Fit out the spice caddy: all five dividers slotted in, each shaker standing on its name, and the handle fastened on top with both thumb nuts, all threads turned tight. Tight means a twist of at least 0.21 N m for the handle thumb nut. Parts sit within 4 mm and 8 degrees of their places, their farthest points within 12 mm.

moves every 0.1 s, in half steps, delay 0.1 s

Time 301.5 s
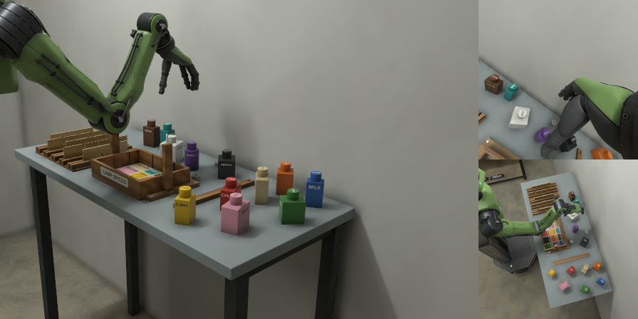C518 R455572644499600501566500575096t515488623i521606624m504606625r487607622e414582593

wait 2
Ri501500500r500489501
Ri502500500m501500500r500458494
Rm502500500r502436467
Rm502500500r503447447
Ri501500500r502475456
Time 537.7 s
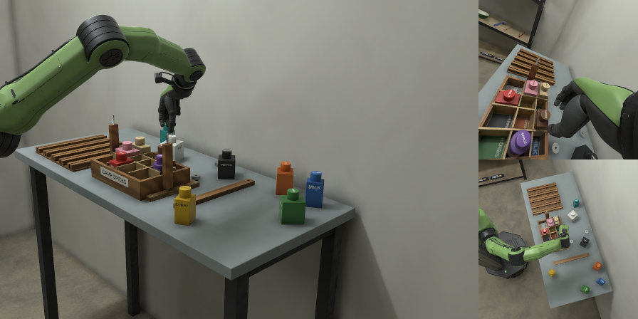C518 R454590608493600503461495592040t515519625i524574625m507574625r490540566e429526529

R500464500e502464501
R500480500e500478500
hold
hold
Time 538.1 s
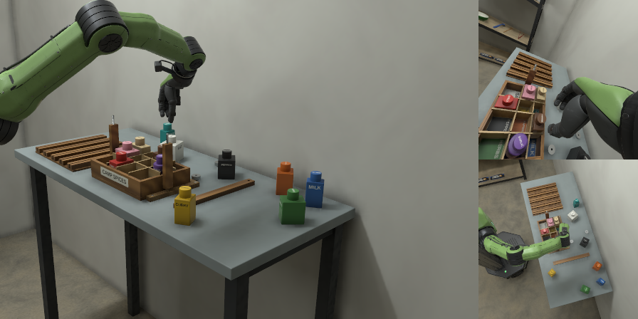C518 R453584608493600503461495592040t515519625i524574625m507574625r490540566e429519529

hold
hold
B500500502
B500500512
B500500528
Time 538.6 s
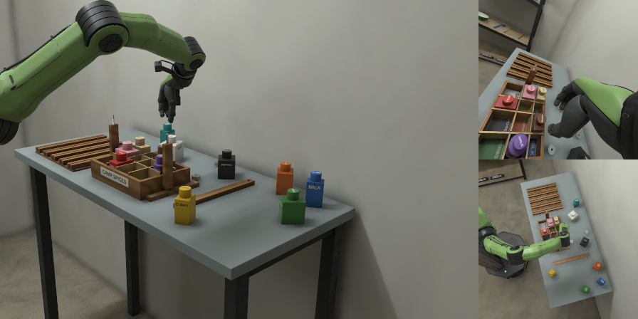C518 R453584608493600503461495592040t515519625i524574625m507574625r490540566e429519529

R498500503 B500500546
B500500560
R496500502 B500500569
R497500501 B500500572
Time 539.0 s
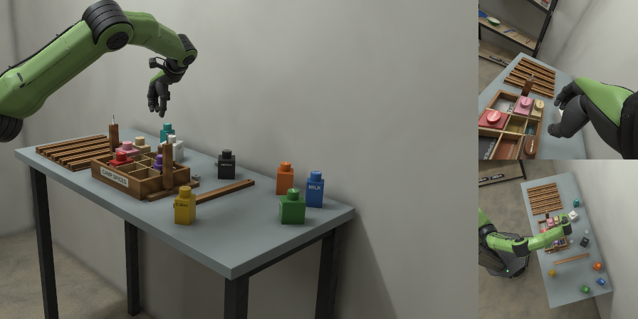C518 R442584626493600502449495586040t515519625i524574625m507574625r490540566e429519542

B500500569
B500500562
B500500551
B500500535
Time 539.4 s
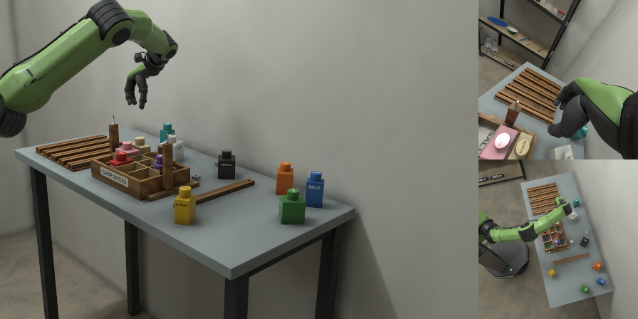C518 R422584648493600500433495574040t515519625i524574625m507574625r490540566e425519564

B500500517
hold
R504500498
hold
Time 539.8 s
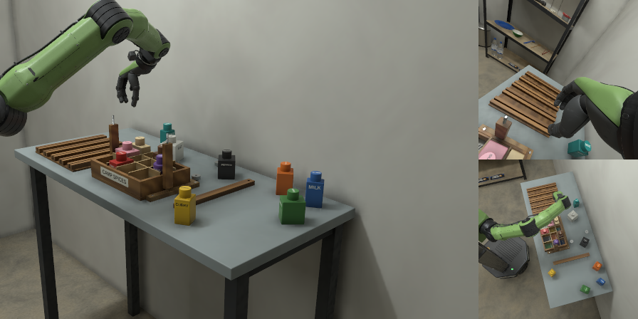C518 R416584653493600500430495571040t515519625i524574625m507574625r490540566e423519571

hold
hold
R511502504500504500500
R528506512499510502500
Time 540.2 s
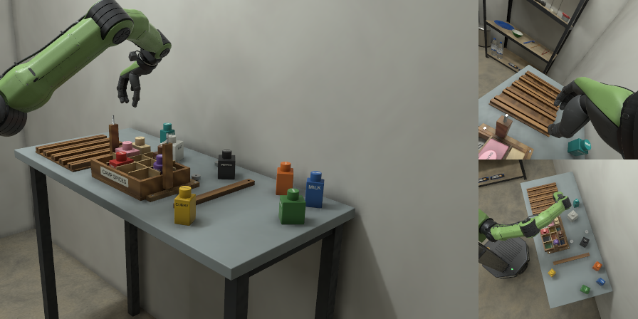C518 R417584653492600500430495571040t515519625i524574625m507574625r490540566e423519571

R547512518497518501500
R561518522497524501500
R575522525497530501500
R584528526498534499500
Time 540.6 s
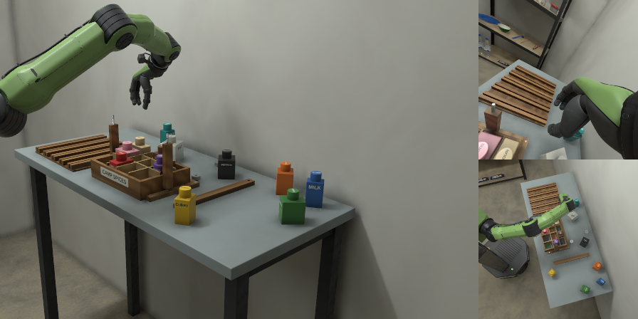C518 R427587657491600499441495580040t515519625i524574625m507574625r490540566e425522573

R587538525498536496500
R582548522498534496500
R564556517499528495500
R545558510499520495500
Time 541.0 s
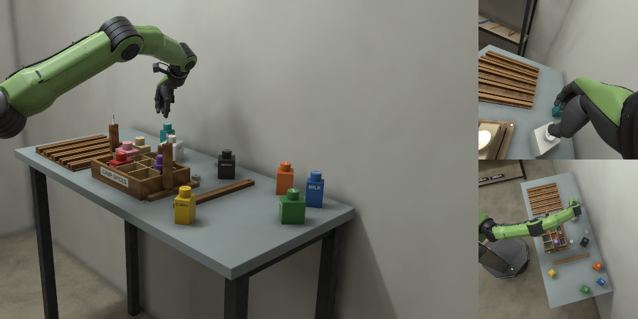C518 R445595661492600500462497592040t515519625i524574625m507574625r490540566e428529578

R522550506500512496500
R507538504500506496500
R499522502
hold
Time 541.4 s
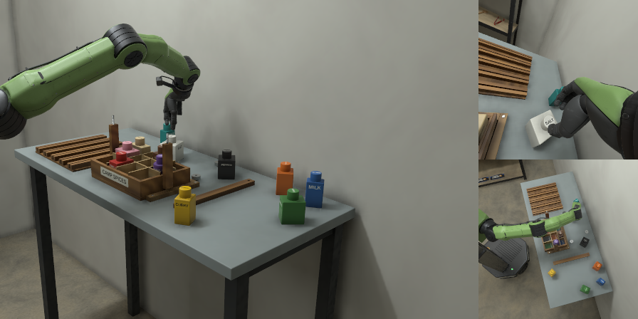C518 R449605662495600500469499595040t515519625i524574625m507574625r490540566e429534580

hold
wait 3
R500514500501500498500
R500530500502502497500
R500540500500502496500
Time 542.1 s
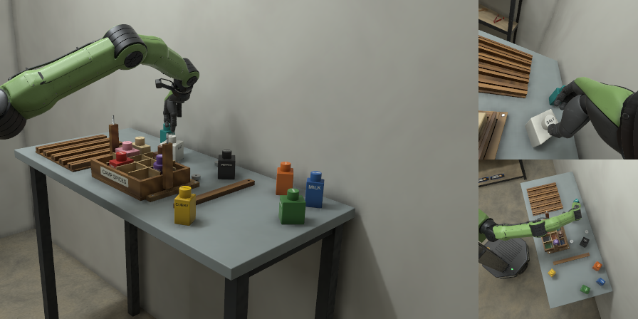C518 R449607662496600500469499595040t515519625i524574625m507574625r490540566e430534580

R500538500500502496500
R497534501500502496500
R497526501499502497500
R500514500
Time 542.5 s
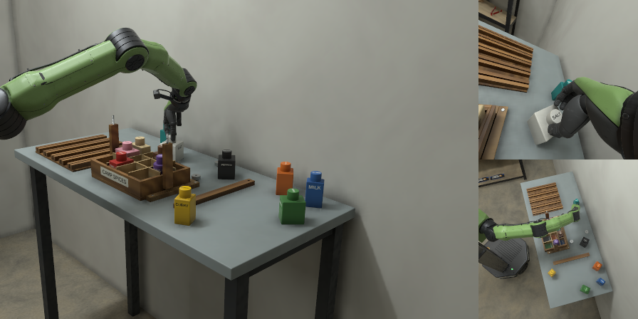C518 R449615662499600500470499596040t515519625i524574625m507574625r490540566e430536581

hold
R500500500
R500500500500500500500t500505500i500496500m500496500
Rt500506500m500495500
Ri500496500m500495500
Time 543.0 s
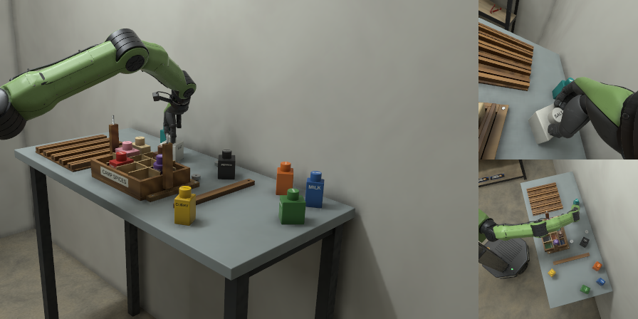C518 R449616662500600500471500596039t515520625i524573625m506573625r490540566e430537581

Rt500505500i500496500m500495500
Rt500505500i500496500m500495500
Rt500499500i500496500m500495500
Ri500496500m500499500
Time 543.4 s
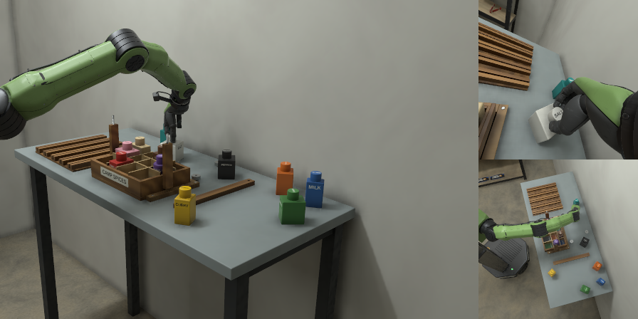C518 R449616662500600500471500596027t515526625i524568625m506567625r490540566e430537581

Ri500496500
Ri500496500
Rt500504499i500499500m500498499
Rt500508498i499498499m500496499r500500499
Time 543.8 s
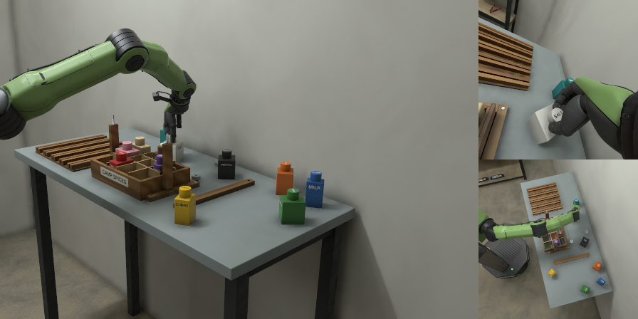C518 R449616662500600500471500596027t515524625i524564626m507566625r490540566e430537581

Ri499499499r500500497
Rt500507499
Rt500507499i500497499r500500497
Rt501508498i500496499m500496498r500500497
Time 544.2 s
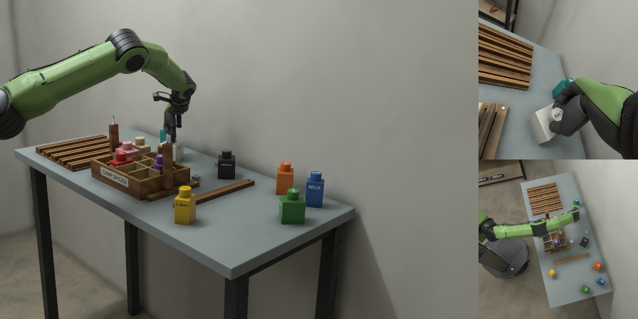C518 R449616662500600500471500596024t515526624i523565625m507565625r490541563e430537581

hold
Rr500500497
R498496499t500508499r500501497
R500486500
R500470500501498503500
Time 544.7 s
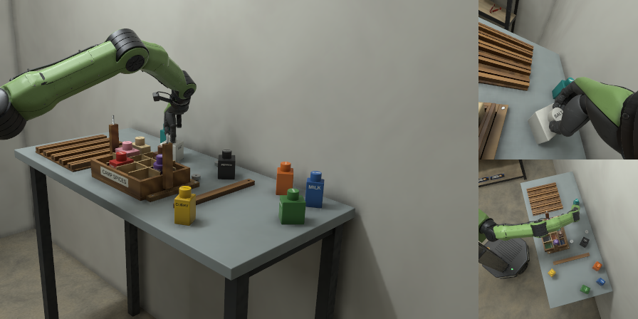C518 R449616662500600500471500596024t515526624i524564625m507565625r490541559e430537581

R497450501501494505500r500501498
R490438497500488504500
R483438493501480503500t501509498m499495499
R472448488500472500500t501510498i499496499r500501499
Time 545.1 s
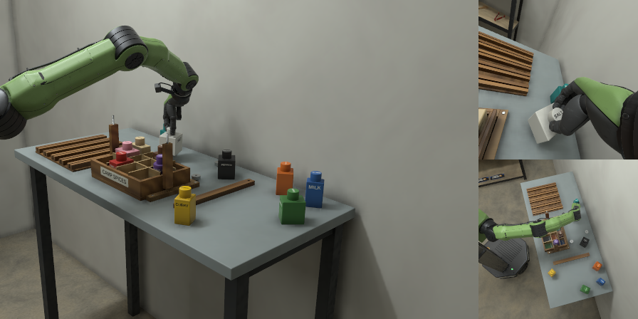C518 R449607662497600500467499594024t515526625i524564625m507565625r490542557e430534580

R467462485500466496500t501511497i499495499m499494498
R465474484500464496500
R463484483500464496500t501512497i499494499m500493498
R463488483500466496500
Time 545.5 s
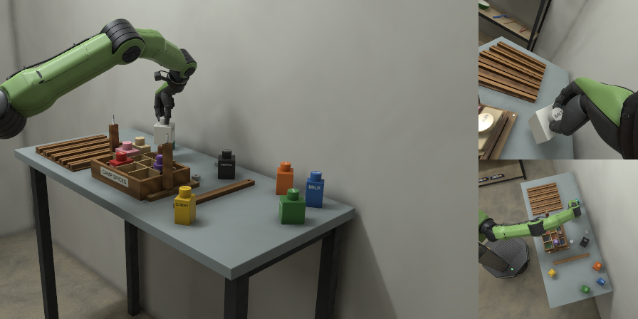C518 R443599659499600500447499585023t515526624i524564625m506565625r490543556e428531579

R467490485502470497500
R472492488502474497500
R478496490501480498500
R486498492501486498500
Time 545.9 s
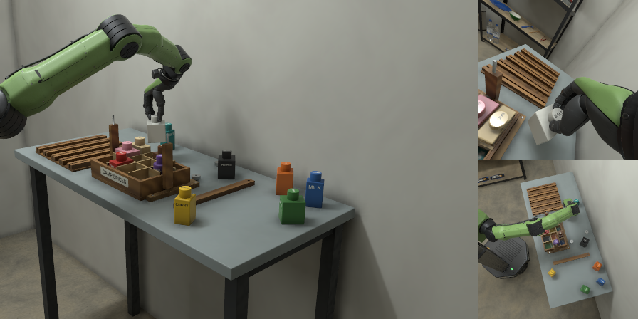C518 R436597657502600501430501571023t515526624i523564625m506564626r490543556e427528579

R491498495500492500500
hold
hold
hold
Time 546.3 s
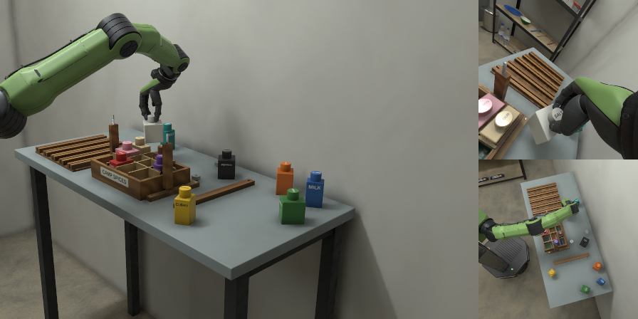C518 R434597656502600502425501566023t515526624i523564625m506564626r490543556e426528578

R500494500
R500482500e500484500
R500466500e499466502
R499450502e499454502
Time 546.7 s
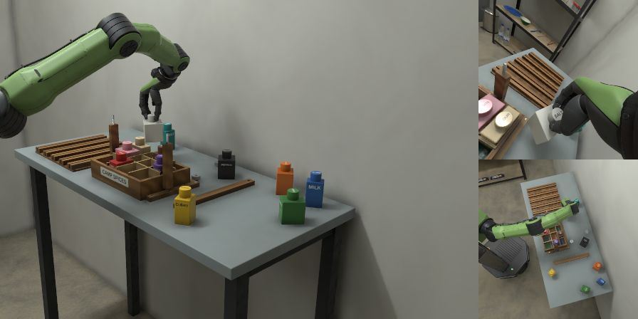C518 R434596655502600501425501566023t515526624i523564625m506564626r490543556e426527578

R498446499e497454501
R500448500e498454499
R500452500e500454500
R500456500e500456500
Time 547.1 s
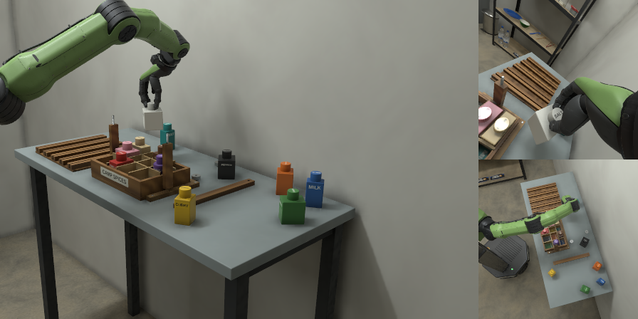C518 R434585656502600502425501566023t515526624i523564625m506564626r490543556e426517578

R498458499e500458500
R498460499e500458500
R498466499e502460501
R500482500e502474501
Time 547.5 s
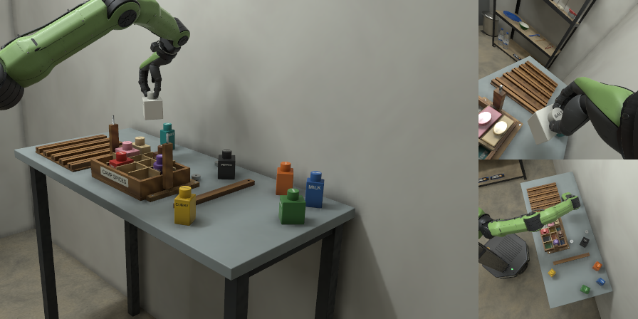C518 R434577656502600501425501566023t515526624i523564625m506564626r490543556e426508578

hold
Rt500512497m500493497
hold
hold
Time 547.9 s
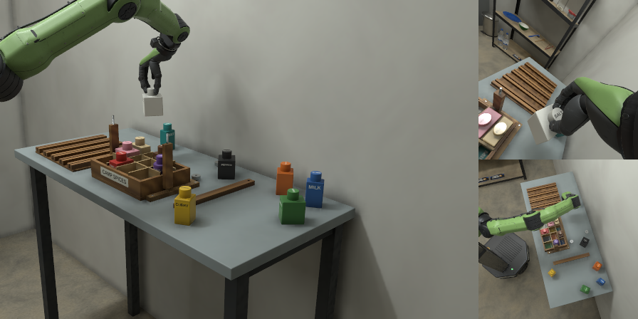C518 R434575655502600501425501566023t515526624i523564625m506564626r490543556e426505579

hold
B493500500
B479500499
B462500498
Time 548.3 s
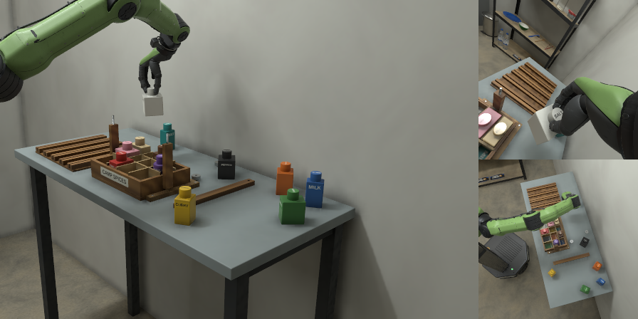C518 R434575655502600501425501566023t515526624i523564625m506564625r490543556e426505578

R497492489 B450500498
B447500497
B453500498
B466500498
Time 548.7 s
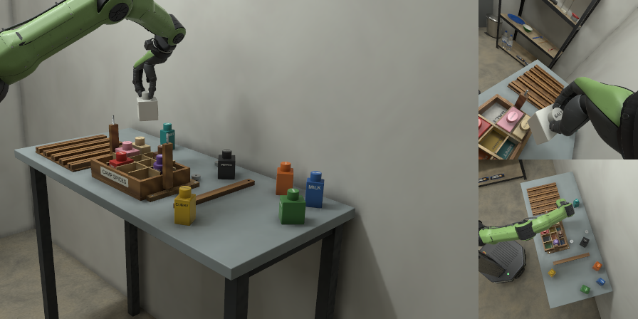C518 R432574636502600502425501567023t515526624i523564625m506564625r490543556e424505559

B484500499
hold
hold
hold
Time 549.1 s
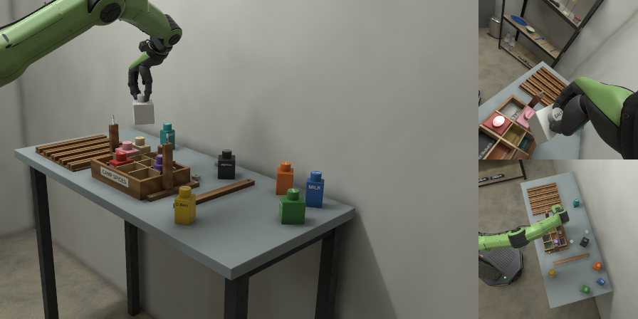C518 R432574626503600502426501567023t515526624i523564625m506564625r490543556e423505550

hold
hold
hold
hold
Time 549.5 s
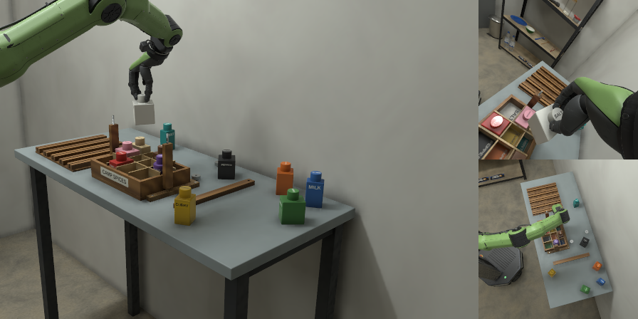C518 R432574627502600502426501567023t515526624i523564625m506564625r490543556e423505550

R492500498500496500500
R484500491500490500500
R475500483499482502500
R468500479499478502500
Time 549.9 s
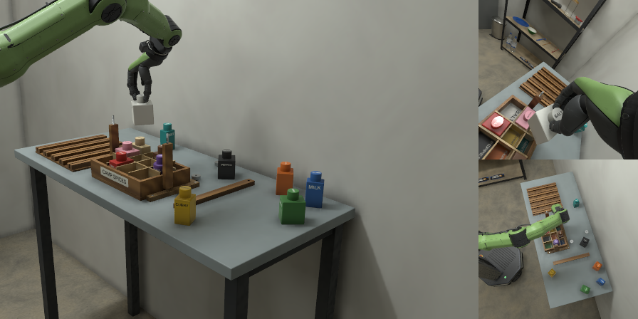C518 R431575627502600502424501564023t515526624i523564625m506564625r490543556e423505550

R460502474498472503500
R453504470498468503500
R450508466498464503500
R450512466498464503500
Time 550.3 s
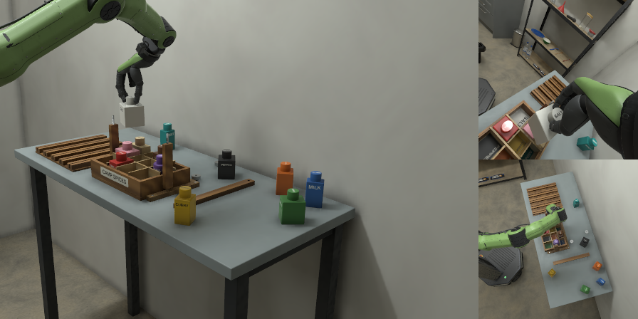C518 R423576622500600501413500549023t515526624i523564625m506564625r490543556e422503549

R451520469498464503500
R453528473499466502500
R461538480503474499500
R469546489504482498500
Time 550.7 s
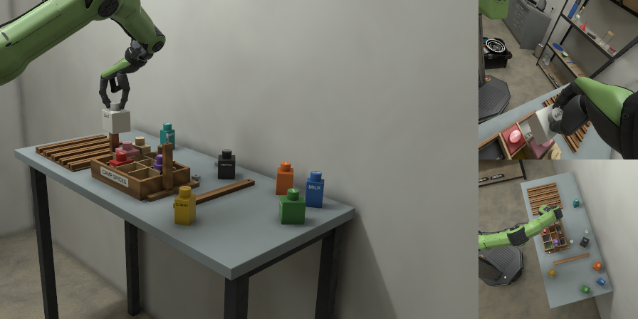C518 R413580616499600500403499525023t515526624i523564625m506564625r490543556e421502550

R482544494504490498500
R493536496
R498518499
R500506500
